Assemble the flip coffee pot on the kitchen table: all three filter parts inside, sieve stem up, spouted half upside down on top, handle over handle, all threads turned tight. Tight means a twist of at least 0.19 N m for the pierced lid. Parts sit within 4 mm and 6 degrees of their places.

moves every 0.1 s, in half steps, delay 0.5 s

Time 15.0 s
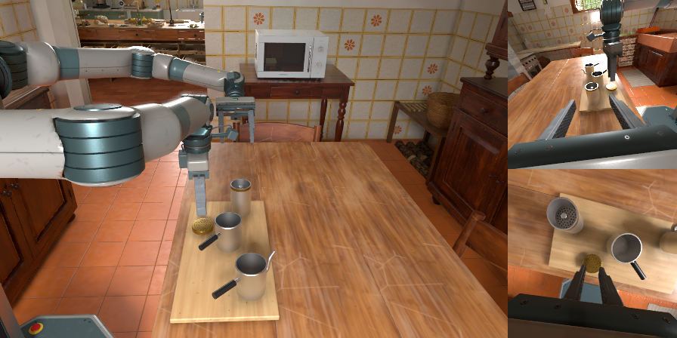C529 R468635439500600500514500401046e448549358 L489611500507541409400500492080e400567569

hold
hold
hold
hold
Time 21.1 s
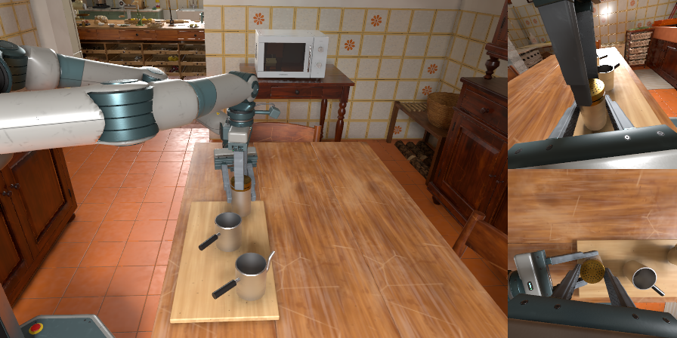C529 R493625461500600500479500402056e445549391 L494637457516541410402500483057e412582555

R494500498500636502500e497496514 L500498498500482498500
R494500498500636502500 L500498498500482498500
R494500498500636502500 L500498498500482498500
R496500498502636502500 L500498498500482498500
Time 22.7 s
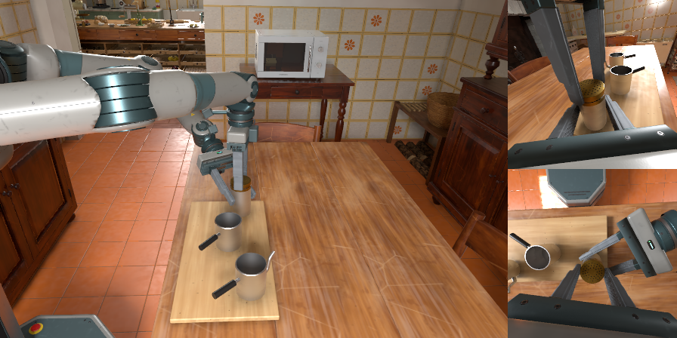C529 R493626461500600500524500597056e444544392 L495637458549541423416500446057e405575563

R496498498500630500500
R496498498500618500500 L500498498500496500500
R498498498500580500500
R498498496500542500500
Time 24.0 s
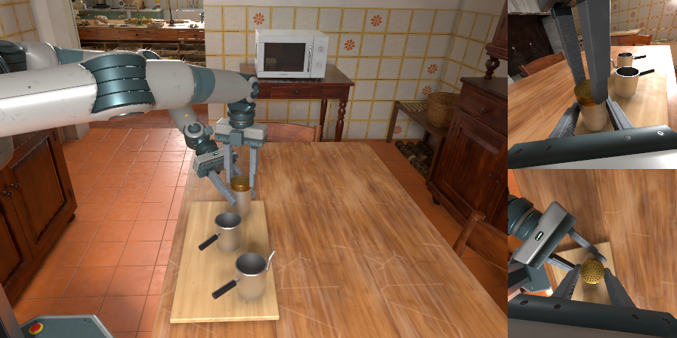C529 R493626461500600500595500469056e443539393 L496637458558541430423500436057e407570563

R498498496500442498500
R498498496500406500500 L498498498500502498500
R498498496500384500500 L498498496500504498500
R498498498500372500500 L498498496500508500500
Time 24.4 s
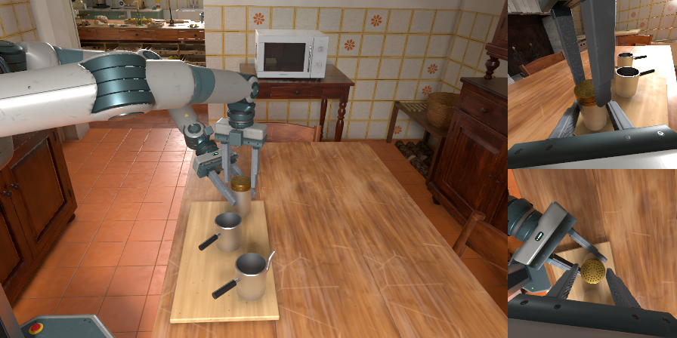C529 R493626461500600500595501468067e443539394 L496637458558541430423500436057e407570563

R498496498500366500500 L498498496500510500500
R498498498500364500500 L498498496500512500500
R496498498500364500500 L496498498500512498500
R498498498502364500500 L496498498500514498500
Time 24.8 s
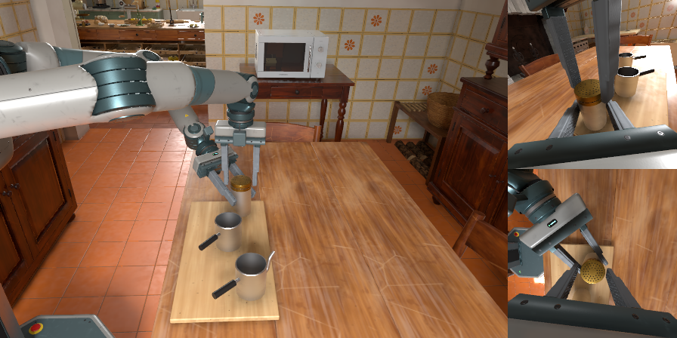C529 R493626461500600500600500503067e443540393 L496637458558541429423500437057e407571563

R498498498502362500500 L496498498500514498500
R498498496500362498500 L498498496500514500500
R496498498500362498500 L498498496500514500500
R496498498500364500500 L498498496500516500500
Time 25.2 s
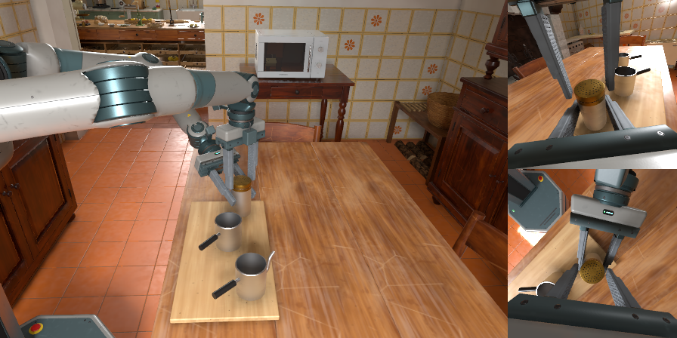C529 R493626461499600500569501572067e444543393 L496637458553541426419500441057e406573563

R498498498500364500500 L496498496500518498500
R498498498500364500500 L496498496500518498500
R498498496502364500500 L496498496500516500500
R498498498502364500500 L496498498500516500500
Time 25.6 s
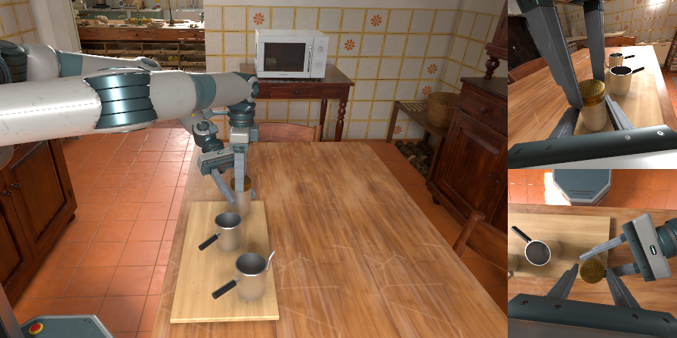C529 R493626461500600500496500600067e444545392 L495637458547541422414500448057e405576563

R498498498500364500500 L496498496500516500500
R498498498500362500500 L496498496500516498500
R496498498500362500500 L496498496500516498500
R498498496500364500500 L496498498500516498500
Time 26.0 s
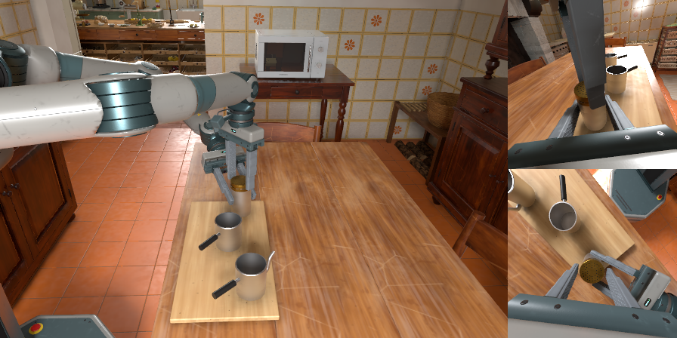C529 R493626461500600500426500567067e444546391 L495637457539541417410500457057e405580562

R498498496500364500500 L496498498500516500500
R498498498500364500500 L496498498500516500500
R498498498500364500500 L496498498500514500500
R498498498500364500500 L498498498500514498500
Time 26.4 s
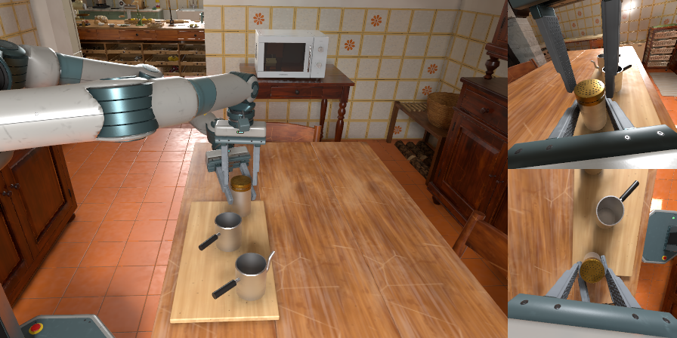C529 R493626461500600500400500494067e445548391 L494637457531541414406500466057e406581560

R496498498500362500500 L498498496500512498500
R496498498500362500500 L498498496500512500500
R496498496500364500500 L498498496500512500500
R498498496500368500500 L498498496
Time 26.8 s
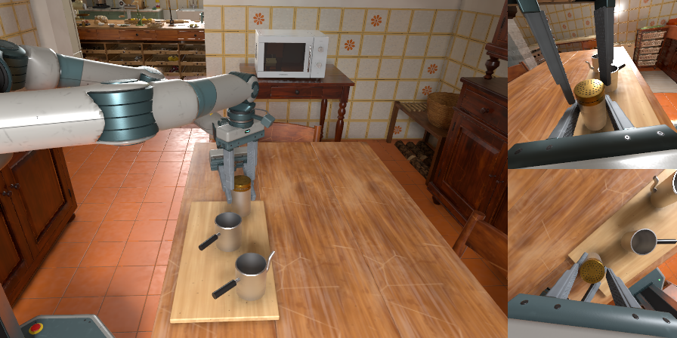C529 R493626461500600500435500424067e445549391 L494637457523541412403500475057e408583558

R498498496500374500500
R498498498500398500500 L498498498500502498500
R496498498500438500500
hold
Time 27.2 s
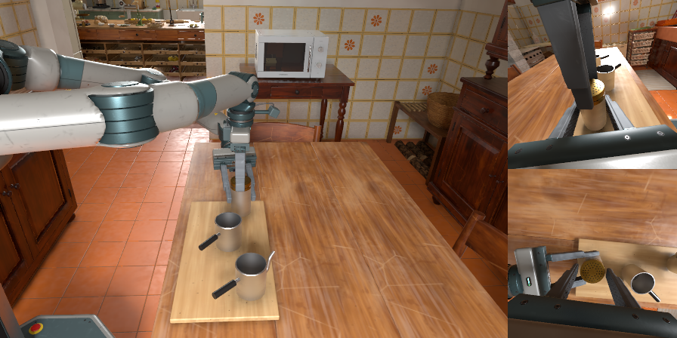C529 R493626461500600500509500400067e445550391 L494637457516541410402500482057e410583555

R498498498
hold
hold
R498498498500500500460
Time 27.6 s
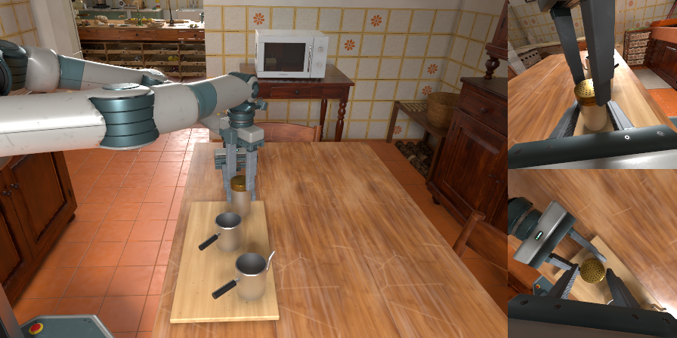C529 R493626461500600500570500428067e445551390 L494637457514541410401500485057e411584554

R498496498500500500460
R498496498502500500460
R496496498502500498490
R496498498500506498490
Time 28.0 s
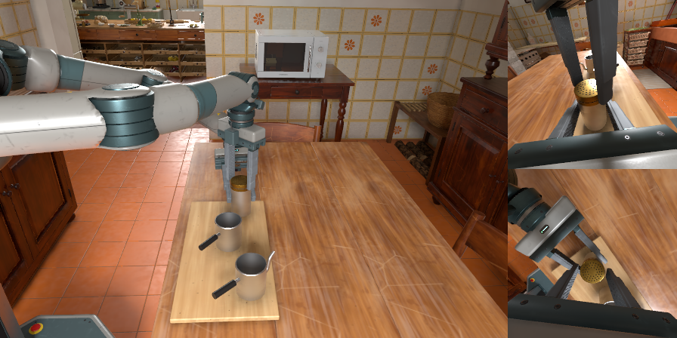C529 R493626461500600500574500433067e445551391 L494637457514541410401500485057e411584554

R496498498500538500490 L498498496500498500500
R498500498500576500500e496496510 L498498498500494500500e502504498
R498500498500608500500 L500498498500490500500e496496506
R496500498500624500500 L500498498500488500500e494496508
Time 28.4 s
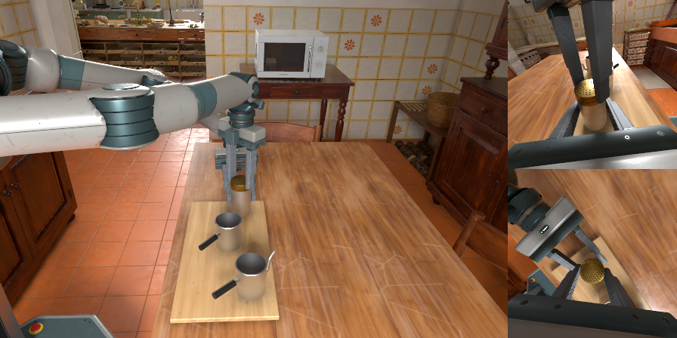C529 R493626461500600500574500433056e445551391 L494637457514541410401500485057e411584554

R496500496500632500500 L498498496500488500500
R496500496500636500500 L498498496500488500500
R496500496500636500500 L500498496500488500500
R498500498500636500500 L500498498500488500500
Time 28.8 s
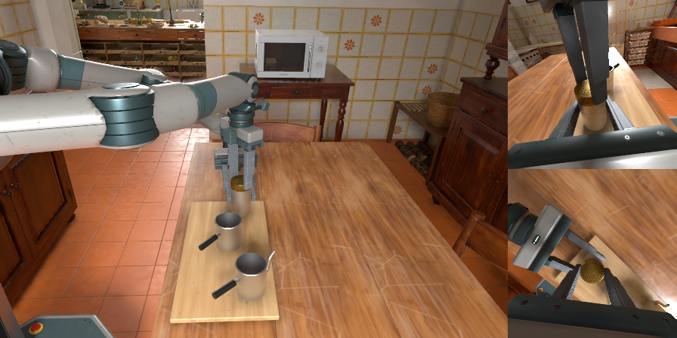C529 R493626461500600500554500416056e445551390 L494637457515541410401500483057e411584554

R498498498500636500500 L500498498500486500500
R498498498500638500500 L500498498500486500500
R496498498500638500500 L500498498500484500500
R496498496500638500500 L500498498500484498500
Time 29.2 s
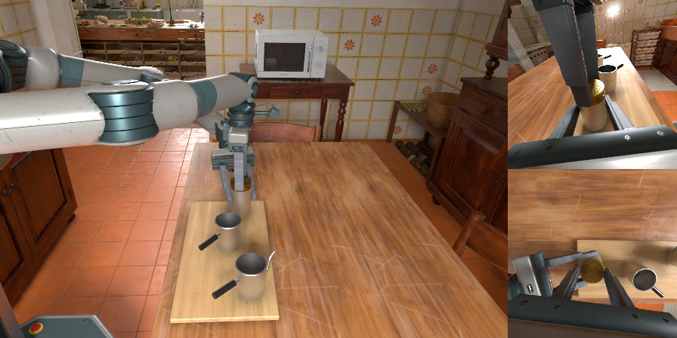C529 R493626461500600500481500402056e445550390 L494637457521541411403500477057e409583557

R496498496500636500500 L500498498500484498500
R496498498500636502500 L500498500500484500500
R496498498500636502500e495496514 L500498500502484500500
R496498498500638502500 L502498500502484498500
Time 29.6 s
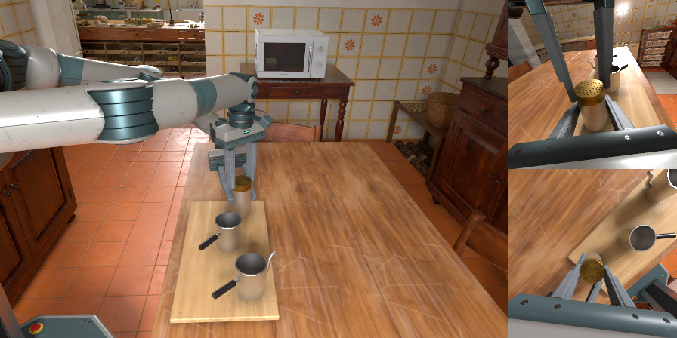C529 R493626461500600500417500445056e445549391 L494637457528541413405500469057e407582559

R496498498500638500500 L500498500500484498500
R496498498500638500500 L500498500500486498500
R496498498502636500500 L502498500500486498500
R496498496502636500500 L502498498500486500500
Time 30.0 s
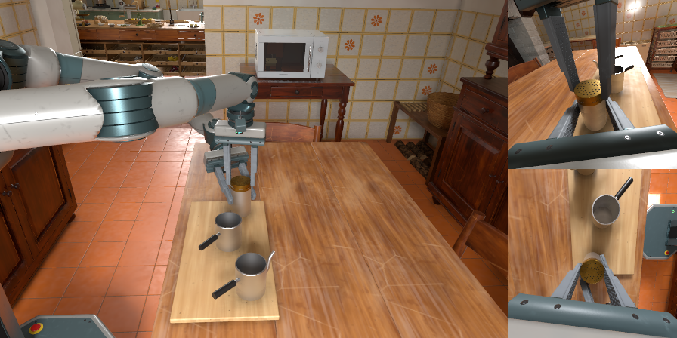C529 R493626461500600500402500521056e445548391 L495637457536541416408499460057e406581561

R496498496502636502500 L502498498500484500500
R496498496502638502500 L502498498500486500500
R496498498500638500500 L502498498500486500500
R496498498500636500500 L502498498500486500500
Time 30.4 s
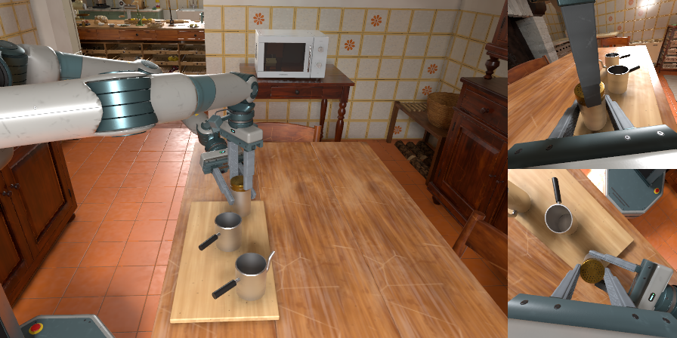C529 R493626461501600499447501585056e444546392 L495637458544541420412500452057e405578562

R496498498500636500500e494490512 L502498500500488500500
R496498498500636500500 L500498498500488500500
R496498498500636500500 L500498498500490500500
R496496498500636500500 L500498498500490500500
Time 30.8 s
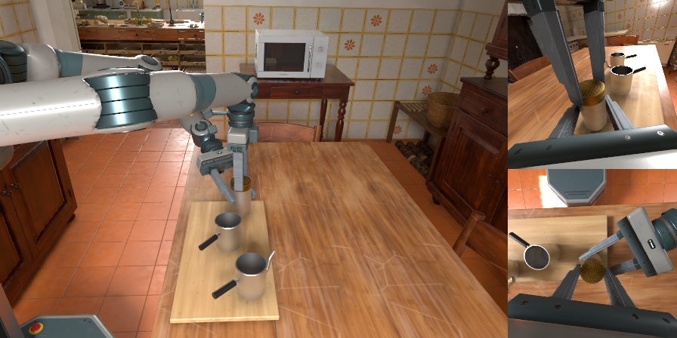C529 R493626461500600500524500597056e444545392 L495637458550541424417500445057e405575563

R498496498500630500500 L500498498
R498496498500618500500
R498496498500584500500
hold
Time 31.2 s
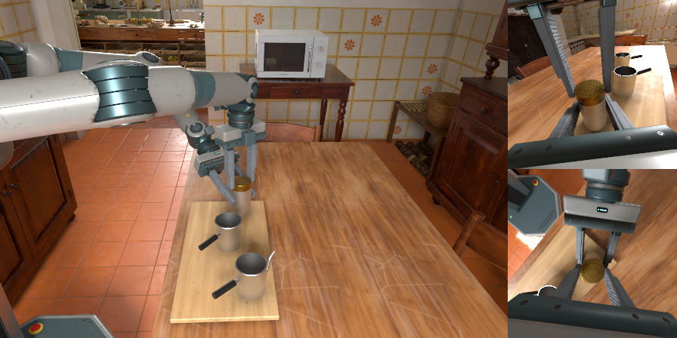C529 R493626461500600500586500551056e444542392 L496637458556541428421500439057e406572563

hold
hold
hold
hold
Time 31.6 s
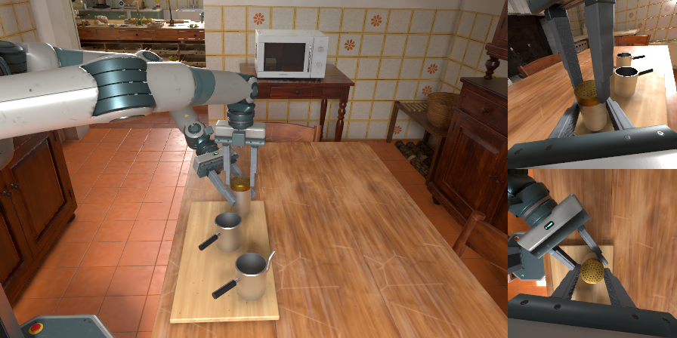C529 R493626461500600500598500482056e443540393 L496637458557541429422500438057e407571563

hold
R498498496500504500500 L498498498500496500500
R498498496500512500500 L500498498500490500500
R496496496500520500500 L500498500500484500500
R496496498500520498500 L500498500500484500500
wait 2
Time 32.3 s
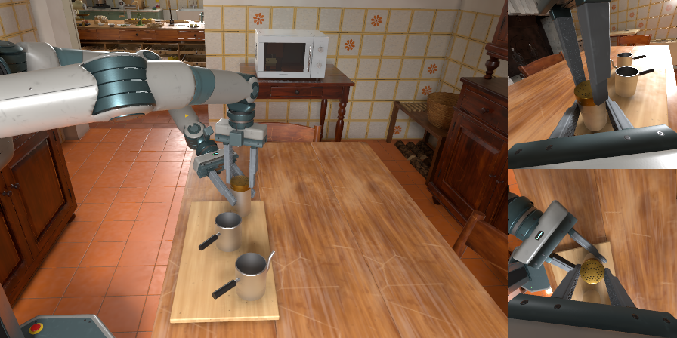C529 R493626461500600500595500470056e443540394 L496637458558541429422500437056e407571563

hold
hold
hold
L502498500
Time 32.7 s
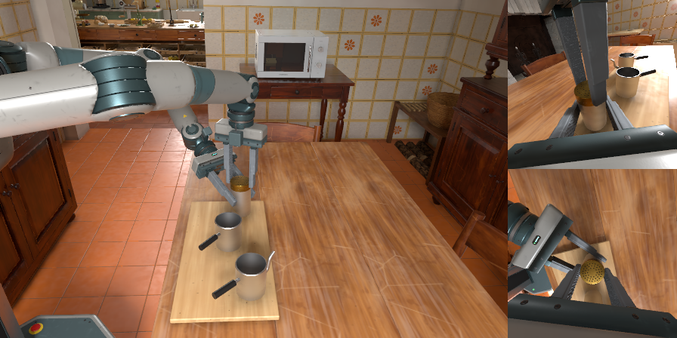C529 R493626461500600500594500465056e443540394 L496637458560541431425500434056e408569562

hold
L502500502
hold
hold
L502500502500492500518
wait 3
R498492496 L496494498
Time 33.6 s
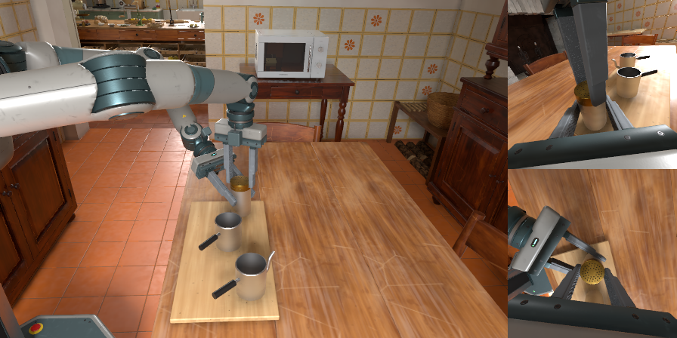C529 R493626461501600500593499463056e443539394 L496637458561541432426500433056e408568562

R498470496 L484488509
R498442496500496500500 L473480523
R496412496500476500500 L459470539
R496392494500450500500 L452458548
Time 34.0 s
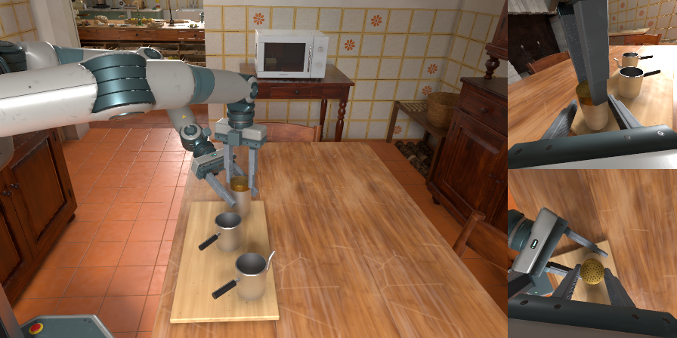C529 R493626461500600500592500460056e443539394 L496638459563541434427500431074e408568562

R493394482500418500500 L452446548
R491404466500396500500 L457438540
R486432444500382500500 L469442527
R483456427500378500500 L479450517
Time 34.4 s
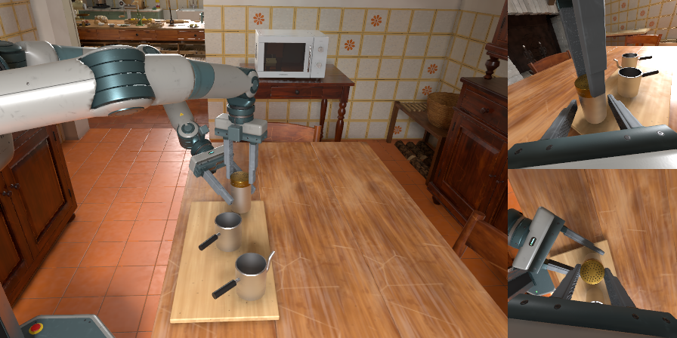C529 R493621461500600500592500462056e443537393 L494636461563541434428500431074e407567563

R483476419500376500500 L488468508
R481488415500376502500
R479494413500376502500
R479498409500378500500 L498496500
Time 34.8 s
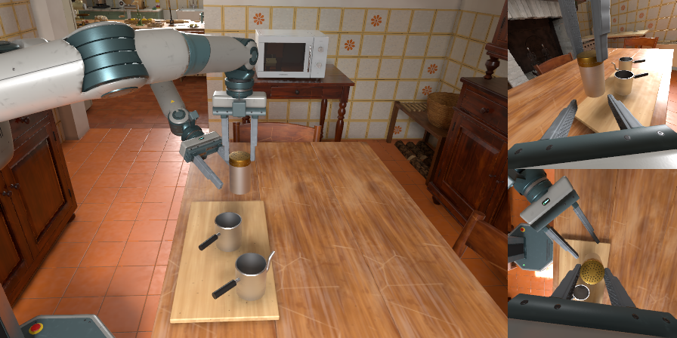C529 R492604458501600500600500508056e442529390 L486627469564541434428500430074e399560571

R479498409500386500500
R479500411500400500500e497506412
R481510429500428502500
R488518450500456502500
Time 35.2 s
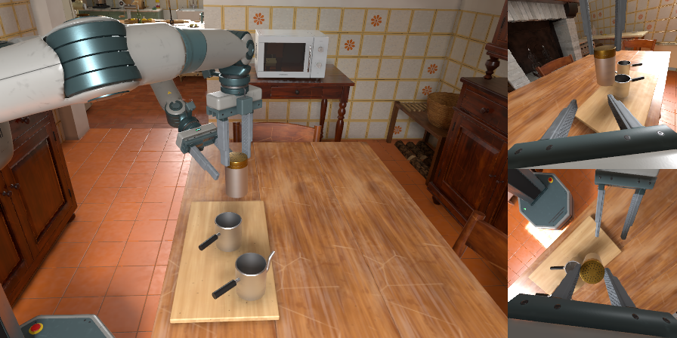C529 R490600445501600500569500572056e444525374 L484623470563541434428500431074e395554573

R493518472500478500500
R496510488500492500500
hold
hold
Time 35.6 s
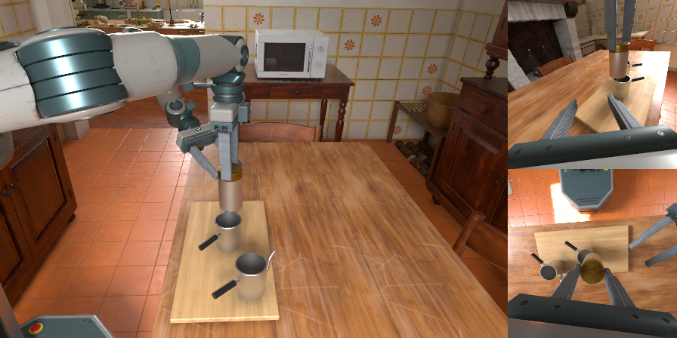C529 R487601430501600500512499599056e445526357 L484622471563541434428500431074e395554574

hold
hold
hold
hold
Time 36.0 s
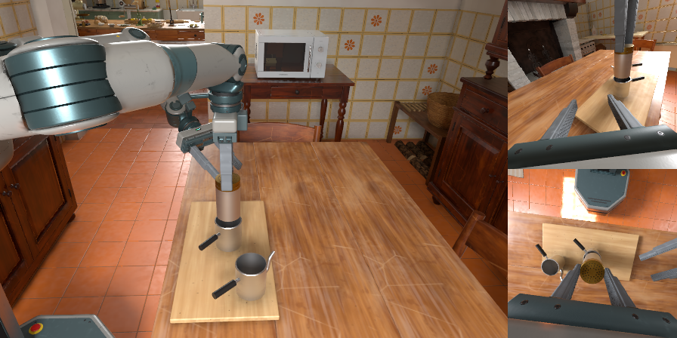C529 R486604425500600501498499600056e444527351 L485622471563541434428500431074e395554574

hold
hold
hold
L496496498
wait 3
R496508496
R496520496
R496530496
R498528498
R498518498
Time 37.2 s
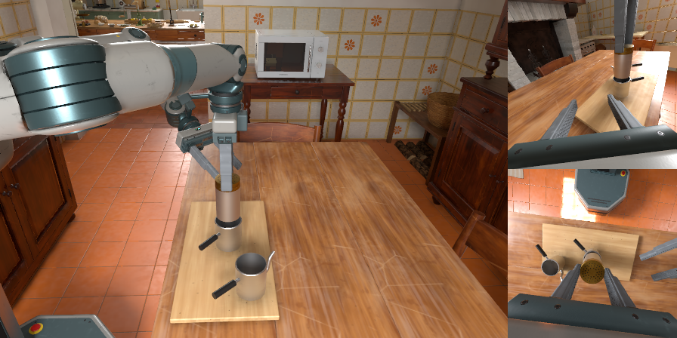C529 R486604425500600500498500600056e444528351 L484622471563541434428500431074e395554574

hold
hold
hold
R498516498
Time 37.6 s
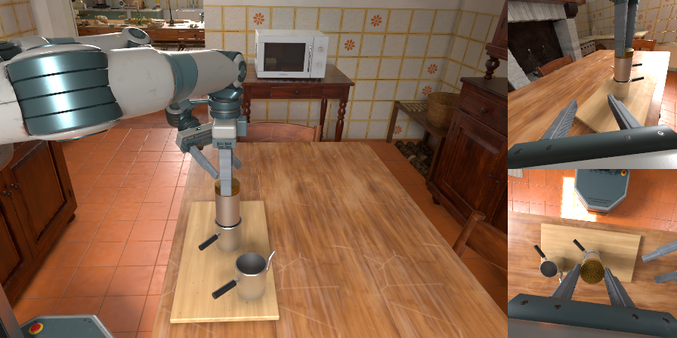C529 R486607425500600500498500600056e445529350 L484622471563541434428500431074e395554574

R498536498
R498554498
R498558498
R498554498
R498546498
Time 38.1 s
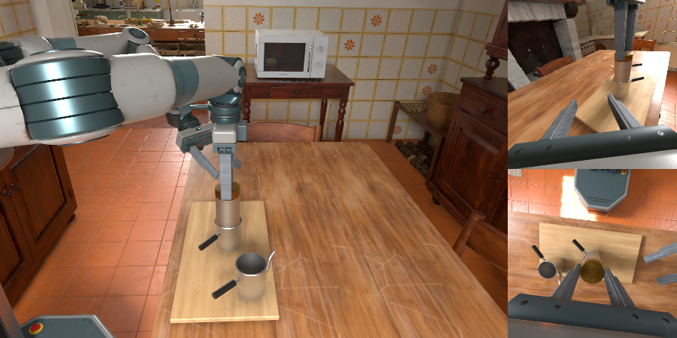C529 R486609425500600500498500600056e445531350 L484622471563541434428500431074e395554574

R498534500
R498524500
R498514498
hold
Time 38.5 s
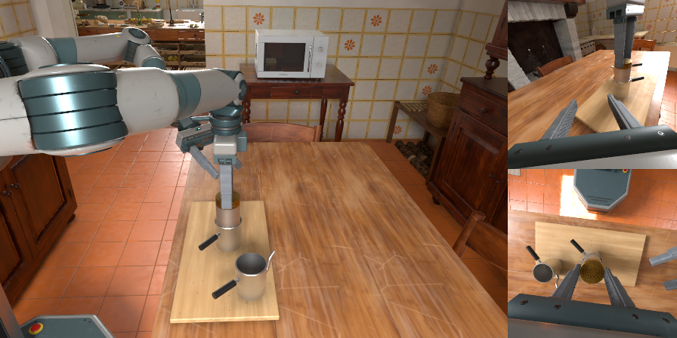C529 R486617425500600500498500600056e446535351 L484622471563541434428500431074e395554574

hold
hold
R496498498500500500534
hold
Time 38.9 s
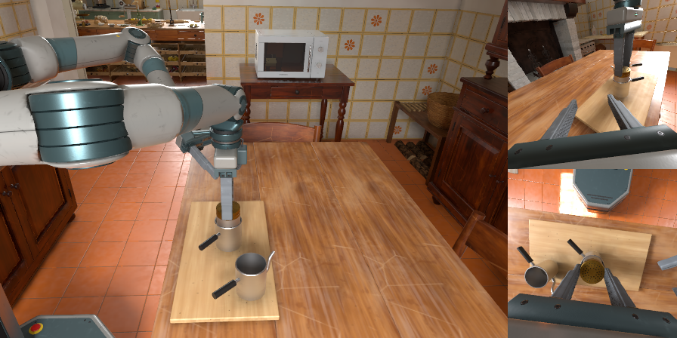C529 R486624425500600501498500600056e447539351 L484622471563541434428500431074e395554574

hold
R498498498
hold
R498482498
